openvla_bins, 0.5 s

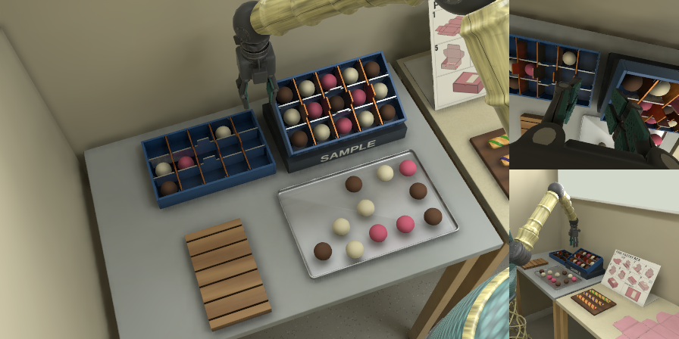R 8 -181 1356, 4 53 85, 98 -20 8, 52. Base. Camera 2100, -6 -54 -84

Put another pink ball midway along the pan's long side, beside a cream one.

222 146 110 130 158 175 118 128 128 128
